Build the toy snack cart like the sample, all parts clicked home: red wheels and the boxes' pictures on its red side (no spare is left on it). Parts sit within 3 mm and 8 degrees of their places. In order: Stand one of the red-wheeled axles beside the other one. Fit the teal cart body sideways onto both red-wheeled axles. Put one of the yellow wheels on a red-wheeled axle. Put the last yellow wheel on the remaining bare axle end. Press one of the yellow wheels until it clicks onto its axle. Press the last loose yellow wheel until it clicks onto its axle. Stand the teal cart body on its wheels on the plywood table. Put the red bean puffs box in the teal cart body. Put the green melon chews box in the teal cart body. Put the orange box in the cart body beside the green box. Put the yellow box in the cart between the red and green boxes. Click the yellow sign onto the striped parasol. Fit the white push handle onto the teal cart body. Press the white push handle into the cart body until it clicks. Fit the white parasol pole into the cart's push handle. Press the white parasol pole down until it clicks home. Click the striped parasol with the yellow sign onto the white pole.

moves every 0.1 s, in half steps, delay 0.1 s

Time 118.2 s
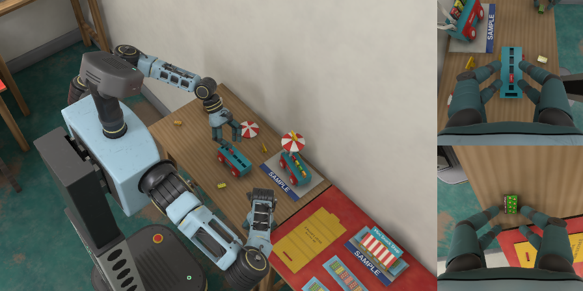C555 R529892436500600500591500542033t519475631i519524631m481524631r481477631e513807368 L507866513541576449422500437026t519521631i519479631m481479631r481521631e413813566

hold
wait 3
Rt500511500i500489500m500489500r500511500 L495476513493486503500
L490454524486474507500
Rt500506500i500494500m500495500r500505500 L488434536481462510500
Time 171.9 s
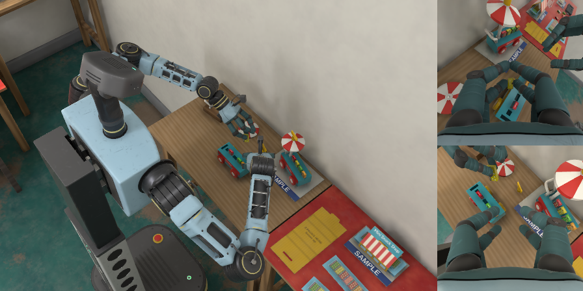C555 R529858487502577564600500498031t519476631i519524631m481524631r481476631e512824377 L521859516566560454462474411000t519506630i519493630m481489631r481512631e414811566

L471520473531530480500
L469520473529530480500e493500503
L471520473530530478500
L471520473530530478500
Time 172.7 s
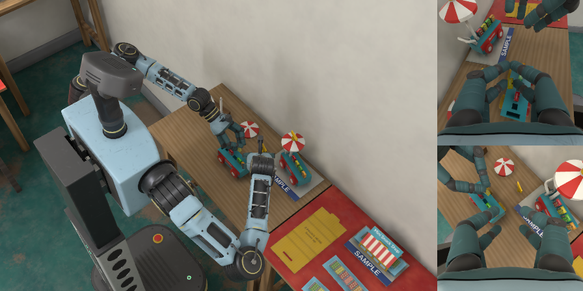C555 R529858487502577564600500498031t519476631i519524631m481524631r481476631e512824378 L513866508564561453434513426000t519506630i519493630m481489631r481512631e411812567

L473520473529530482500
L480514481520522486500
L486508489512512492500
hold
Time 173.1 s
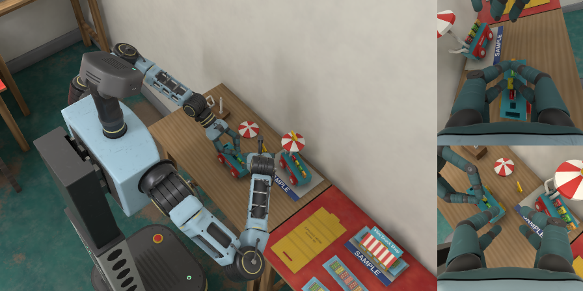C555 R529858487502577564600500498031t519476631i519524631m481524631r481476631e512824378 L509869505563561452426529439000t519506630i519493630m481490631r481512631e410813567

hold
hold
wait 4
L498504498500502500500
L499510496500504500500
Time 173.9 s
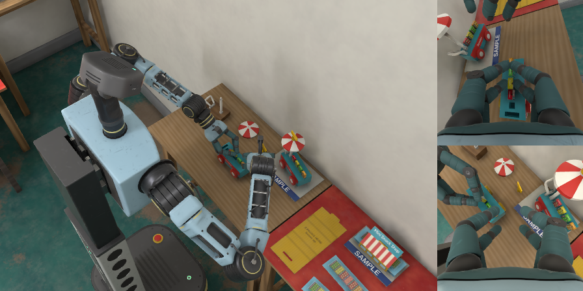C555 R529858487502577564600500498031t519476631i519524631m481524631r481476631e512824378 L509869504563561452426530440000t519506630i519493630m481490631r481512631e410813567

L499514496
L498516498
L496512499
L494508501
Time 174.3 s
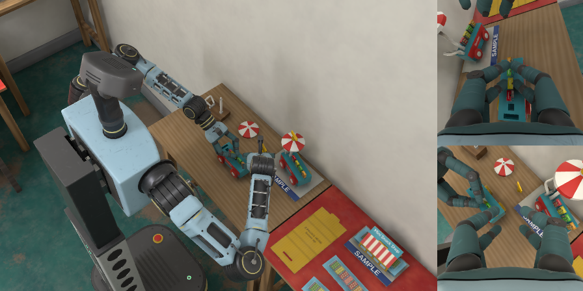C555 R529858487502577564600500498031t519476631i519524631m481524631r481476631e512824378 L509872504562561452425530442000t519506630i519493630m481489631r481512631e411813566

L494502501498500508500
L498500502498500516500e521482499
L506500501496498528500
L512500503494498534500
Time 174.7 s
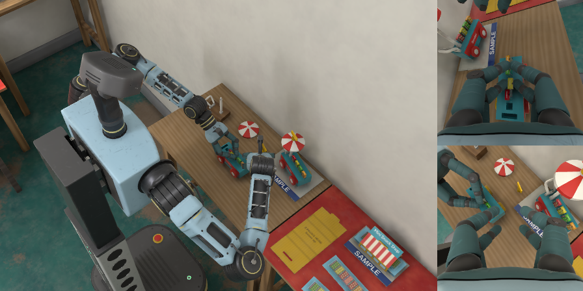C555 R529858487502577564600500498031t519476631i519524631m481524631r481476631e512824378 L509873504556566451422522441000t519506630i519493630m481489631r481512631e413811566

L514502501494496536500
L514502501494498536500
L513502499495498532500
L510504500496498528500
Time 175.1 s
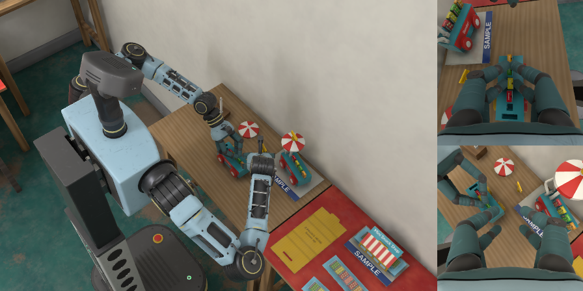C555 R529858487502577564600500498031t519476631i519524631m481524631r481476631e512824378 L511873505545574450421507440000t519506630i519493630m481489631r481512631e420810564

L508502500498498518500
hold
hold
hold
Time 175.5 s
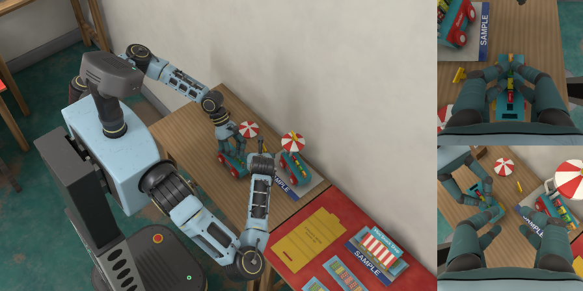C555 R529858487502577564600500498031t519476631i519524631m481524631r481476631e512824378 L512874504539577449421500439000t519506630i519493630m481489631r481512631e423810562

hold
hold
hold
L498502502
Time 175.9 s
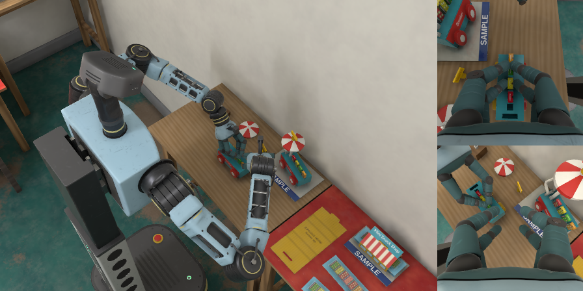C555 R529858487502577564600500498031t519476631i519524631m481524631r481476631e512824378 L512874504539577449421500439000t519506630i519493630m481489631r481512631e423810562

hold
hold
hold
hold
Rt500505500i500496500m500495500r500504500 L498502500m500504498r500495498
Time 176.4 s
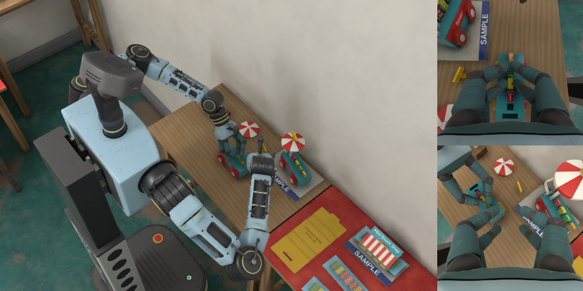C555 R529858487502577564600500498031t519476631i519524631m481524631r481476631e512824378 L512874505539577449421500439000t519506630i519493630m481489631r481512631e423810562

L498506500t500502500i500499500m500500499r500498499
Ri500496500 Lt500510501i500492501m500494500r500504500
Rt500504499i500495499m500494498r500505499 L498498500t500514501i500487501m500490500r500508500
Rt500501500i500500501m500499500r500499500 L492474506i500488500m500490500r500509500
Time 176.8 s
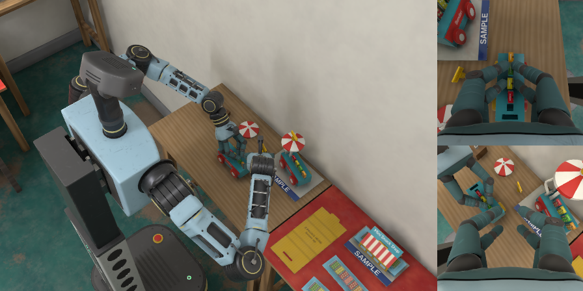C555 R529858487502577564600500498022t519481631i519520631m481519631r481480631e512824378 L512875505539577449421500439011t519514631i519487631m481485631r481515631e423810562

R493498505i500499500r500501500 L486452515t500507500m500494500
R472498524494492499500 L472440533500494500500r500503500e467462529
R454498549486484497500t500499500r500500501 L456444551502486502500i500498500
R465500580480478496500 L438458574502476502500
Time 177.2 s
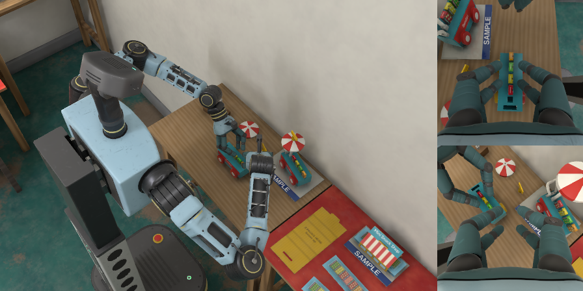C555 R527858490500578562600500501021t519481631i519519631m481519631r481481631e512826382 L509867509541577451423500436025t519521631i519480631m481479631r481521631e418805566

R489504602479476495500 L424470593502470502500
R516516610478474497500 L417480602502464502500
R531532607476474497500 L414484608501462504500
R543548600479474495500 L412484607501462504500e379470518
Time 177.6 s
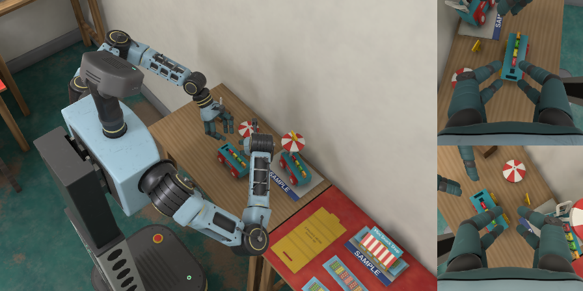C555 R527861507493585551599499515022t519481631i519519631m481519631r481480631e517832405 L497863525548578460436500423025t519521631i519479631m481479631r481521631e401800572

R549562593479474495500 L413484605502462502500e381470508
R552570588479476493500 L413484605502462500500
R551570581479476493500 L413486605500462498500
R538550558 L412486607498462498500
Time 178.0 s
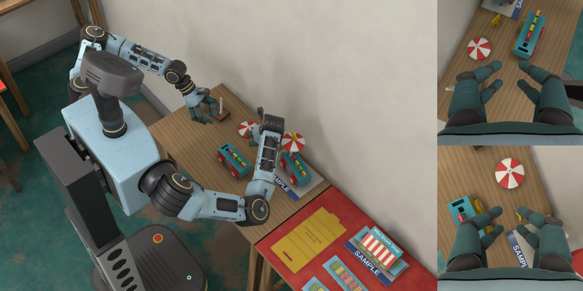C555 R536871521488591539596500529022t519481631i519519631m481519631r481481631e518829427 L484861543555578471454500411026t519521631i519479631m481479631r481521631e381796573

R522528530493492496500 L412486607498462498500
L412486607498462498500
L418486598499462496500
R501500496 L441490571500472498500
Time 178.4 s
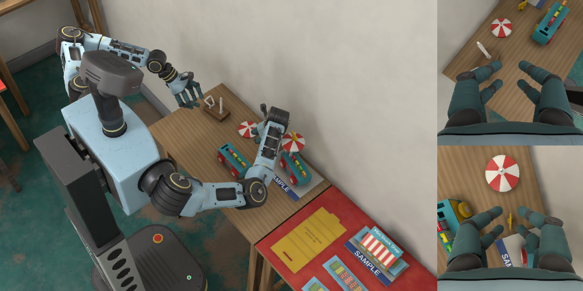C555 R538875525488593535594500533022t519481631i519519631m481519631r481481631e517826434 L470858561562577483474500404026t519521631i519479631m481479631r481521631e363793568

L466494540
hold
hold
L500498498500500500500
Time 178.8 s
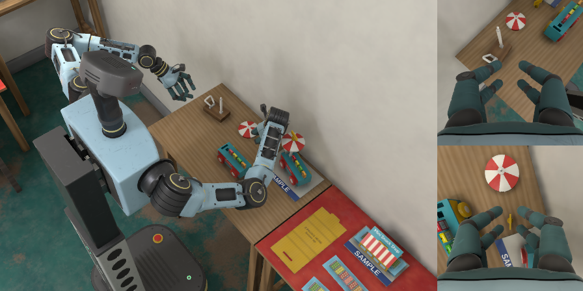C555 R538875525488593535595500533022t519481631i519519631m481519631r481481631e517827434 L466858567563577487480500402026t519521631i519479631m481479631r481521631e359792566

hold
L499498496
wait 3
R501498496 L501498494
hold
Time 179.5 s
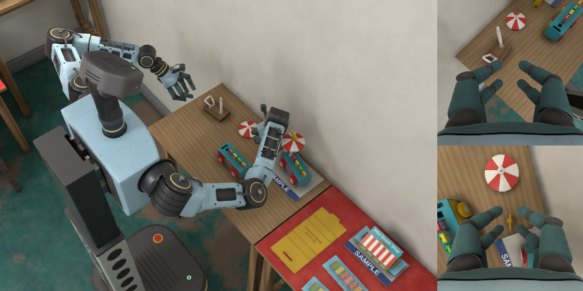C555 R538875525488593535595500533022t519481631i519519631m481519631r481481631e517827434 L466858566563576487480500402026t519521631i519479631m481479631r481521631e359792566

hold
L501498496
hold
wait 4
R498520500
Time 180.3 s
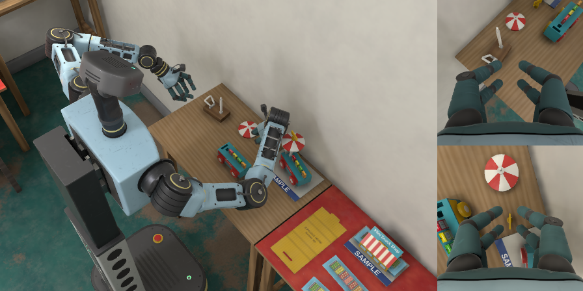C555 R538875525488593535595500533022t519481631i519519631m481519631r481481631e517827434 L466858566563576487480500402026t519521631i519479631m481479631r481521631e359792566

R496540501
R496552501
R496550501
R498546502
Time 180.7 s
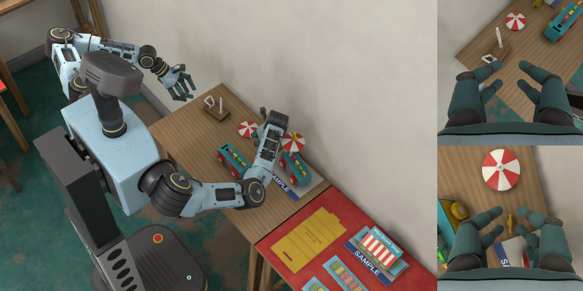C555 R538882526488593535595500533022t519481631i519519631m481519631r481481631e515828435 L466858566563576487480500402026t519521631i519479631m481479631r481521631e359792566

R498540502
R498526500
R498514498
hold
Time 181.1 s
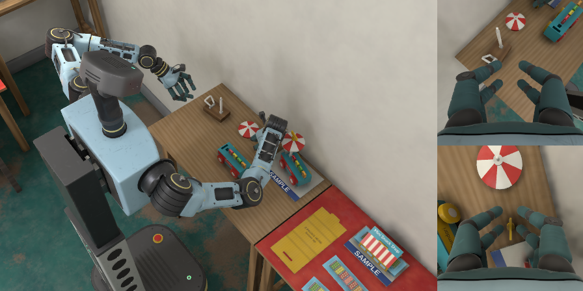C555 R538887526488593535595500533022t519481631i519519631m481519631r481481631e514829436 L466858566563576487480500402026t519521631i519479631m481479631r481521631e359792566

hold
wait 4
Rt500505500i500496500m500495500r500506500
hold
Ri500496500m500495500r500506500
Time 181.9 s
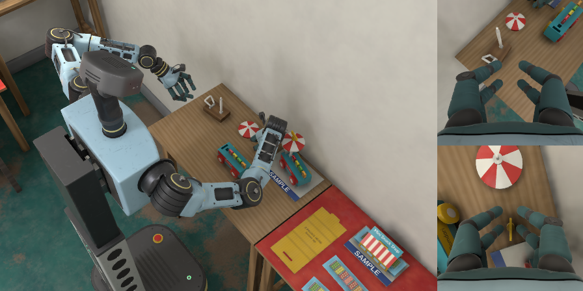C555 R538887526488593535595500533016t519484631i519517631m481516631r481484631e514830436 L466858566563576487480500402026t519521631i519479631m481479631r481521631e359792566

Rt500505500i500496500m500495500r500506500
Rt500505500i500496500m500495500r500506500
Rt500505500i500496500m500495500r500506500
Rt500505500i500496500m500495500r500506500
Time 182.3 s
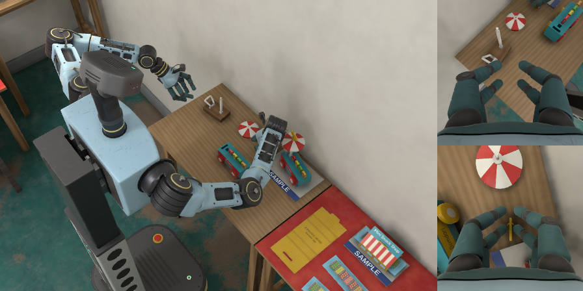C555 R538887526488593535595500533008t519489631i519513631m481511631r481490631e514830436 L466858566563576487480500402026t519521631i519479631m481479631r481521631e359792566

Rt500505500i500496500m500495500r500506500
Rt500505500i500496500m500499499r500501499
Ri500496500m500500499
Ri500496500r500500499
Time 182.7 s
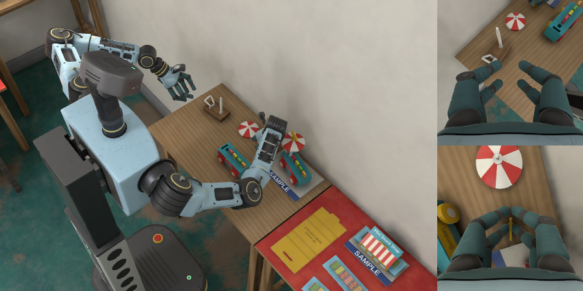C555 R538887526488593535595500533000t519495631i519509631m481510632r481492632e514830436 L466858566563576487480500402026t519521631i519479631m481479631r481521631e359792566

Rt500501500i500497500m500498499r500502499
R498488500500502500500t500504498i500495498m500493498r500507498
R497466503500506500500
R493454511500516500500
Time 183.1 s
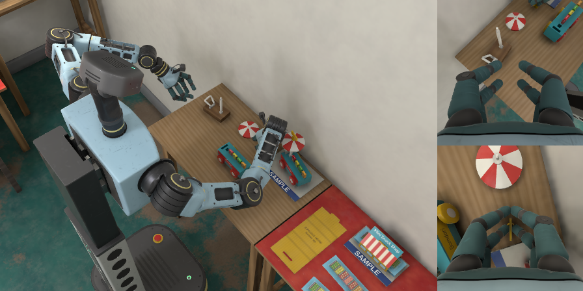C555 R538887526488593535595500532000t519495631i519508631m481509631r481492631e514829436 L466858566563576487480500402026t519521631i519479631m481479631r481521631e359793566

R489456520498528500500
R485466529496540499500
R484472535496546499500e493488529
R481478539496548499500
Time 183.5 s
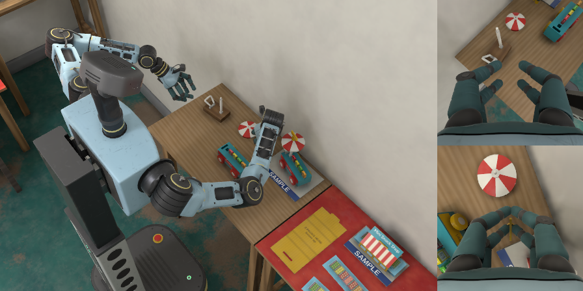C555 R536880530494593535599500517000t519495631i519508631m481509631r481493632e514828439 L466858566563576487480500402026t519521631i519479631m481479631r481521631e359792566

R481484539496548499500t500503499i500496498
R479490540498548500500
R479494540498548500500r500506497
R478498542500548500500
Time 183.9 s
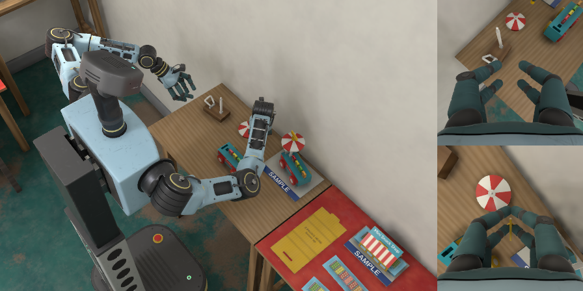C555 R533878538505594533599500486000t519495631i519508631m481509631r481493632e511827445 L466858566563577487480500402026t519521631i519479631m481479631r481521631e359792566

R478498542502548498500i500496498
R478498542505548497500t500502498
R479498540505548497500
R480498543505548497500t500502499
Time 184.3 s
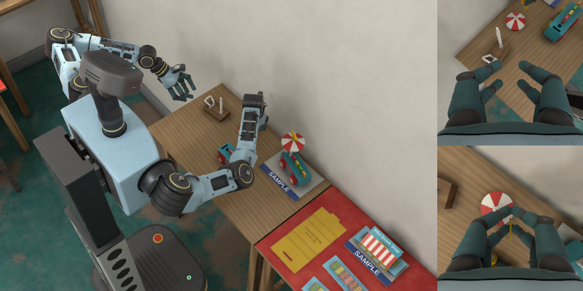C555 R530878544513594532593500463000t519495631i519508631m481509631r481493631e506826452 L466858566563577487480500402026t519521631i519479631m481479631r481521631e359792566

R478498542505548497500i500497498
R482498535505540497500
hold
hold
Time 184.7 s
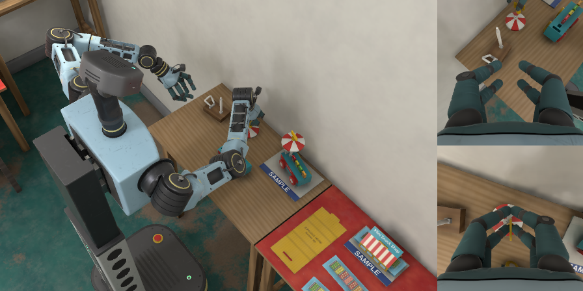C555 R528878551522593530581500441000t519495631i519508630m481509631r481493631e500823460 L466858566563576487480500402026t519521631i519479631m481479631r481521631e359792566

R498498500
hold
hold
hold
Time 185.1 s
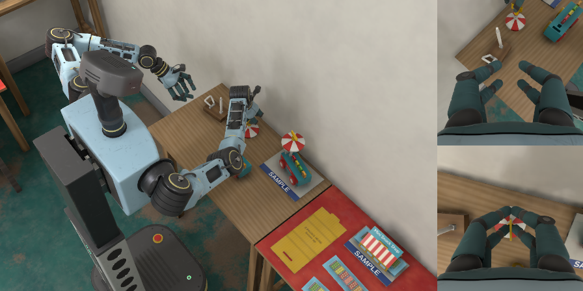C555 R527878552523593530579499439000t519495631i519508630m481509631r481493631e500823460 L466858566563576487480500402026t519521631i519479631m481479631r481521631e359792566

hold
hold
R498504498502502498500
R497510497503502497500
R497512497
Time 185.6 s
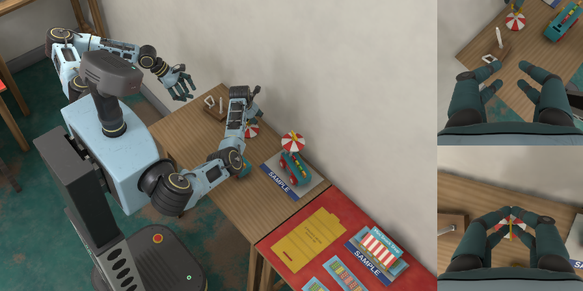C555 R527879552524592530579499439000t519495631i519508630m481509631r481493631e500823460 L466858566563576487480500402026t519521631i519479631m481479631r481521631e359792566

R498512498
R498510498
R498510498
hold
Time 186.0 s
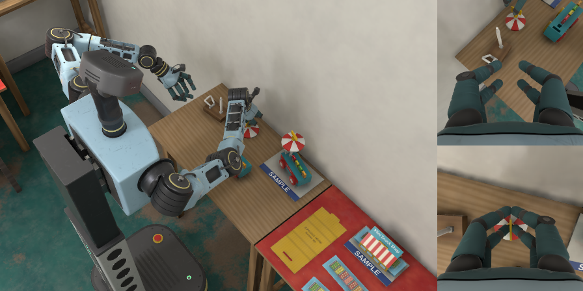C555 R527881552525592530579499439000t519495631i519508630m481509631r481493631e499824460 L466858566563576487480500402026t519521631i519479631m481479631r481521631e359792566

hold
R501500496
hold
hold
hold
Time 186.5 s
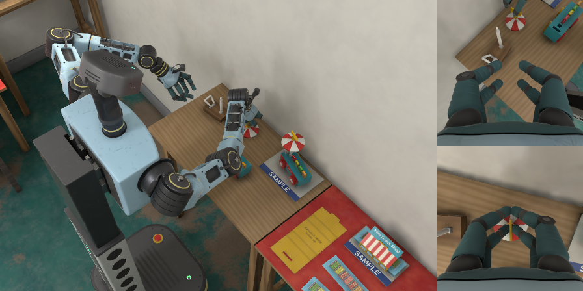C555 R527881552525592530579499439000t519495631i519508630m481509631r481493631e499824460 L466858566563576487480500402026t519521631i519479631m481479631r481521631e359792566

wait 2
R499506496
R499516496
R499524496
R499528496
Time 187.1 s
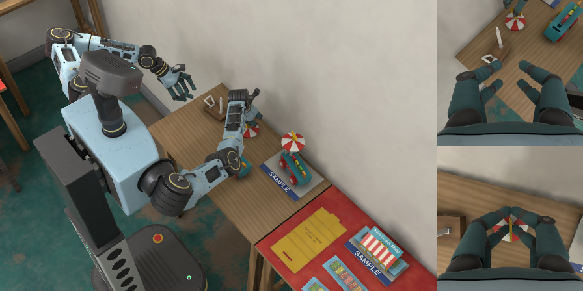C555 R527882552525592531579499439000t519495631i519508630m481509631r481493631e499824460 L466858566563576487480500402026t519521631i519479631m481479631r481521631e359792566

R499528496
hold
hold
hold
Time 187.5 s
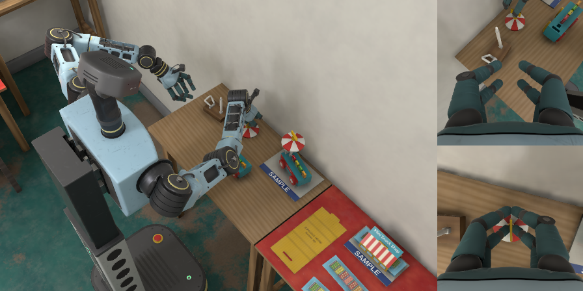C555 R527882552525592531579499439000t519495631i519508630m481509630r481493630e498823461 L466858566563576487480500402026t519521631i519479631m481479631r481521631e359792566

hold
R499512494
R499500494
R499496494
hold
R499498496
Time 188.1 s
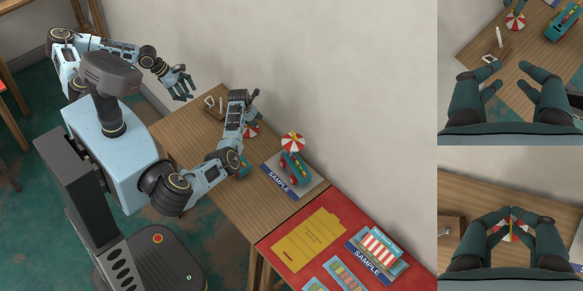C555 R527882552525592530579499439000t519495631i519508630m481509631r481493631e499824460 L467858566563577487480500402026t519521631i519479631m481479631r481521631e359793566

Rr500506498
hold
hold
hold
Rt500498500i500501500m500498499r500502499 L507506506492486500500t500499500i500501500m500501500r500499500
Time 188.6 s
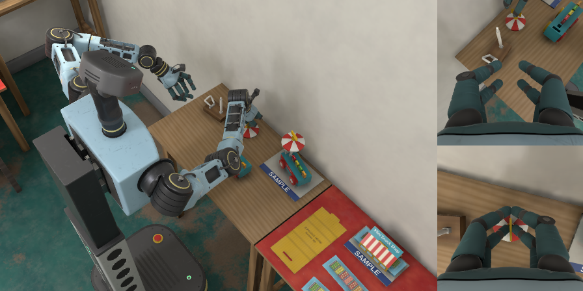C555 R527882552525592530579499439000t519495631i519508630m481509631r481493631e499824460 L466858566563576487480500402026t519521631i519479631m481479631r481521631e359792566

R499498496t500482502i500515502m500513501r500486501 L513510513485474503500
R499496496t500465502i500532502m500530501r500469501 L518516520479464503500
R499490496t500462500i500535501m500534500r500464500 L519516525477460503500
R497466493t500474498i500526499e515494495 L521516525477458503500
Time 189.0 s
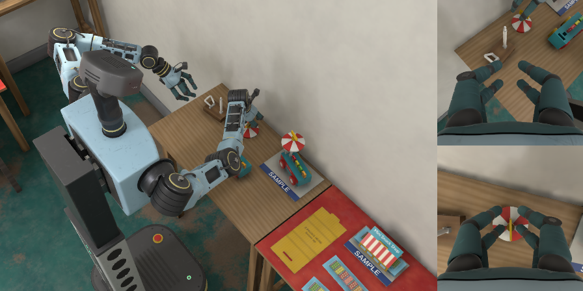C555 R527882552525592530579499439050t519466633i519532633m481531633r481470633e499825460 L469860569564576490496490401024t519520631i519480631m481480631r481520631e361793567

R494442488 L521516525475456503500
R493432478502494500500 L521516523475458503500
R493438466502486502500t500500499i500502499 L521516523475458503500
R497458450503474505500t500501500 L519518523477458503500
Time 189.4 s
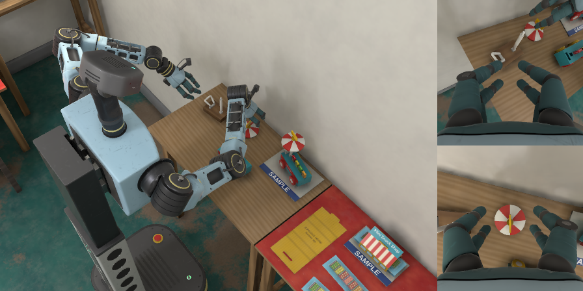C555 R526872550524592532581499441075t519454631i519545631m481544632r481456631e504825456 L472863574564576494520475405024t519520631i519480631m481480631r481520631e365795569

R498478436504464509500 L519518525477458501500e528504511
R500492426506458510500 L521518525477458501500
R501498422506454510500 L521516525476458499500
R502500420506452510500 L521516525475456501500
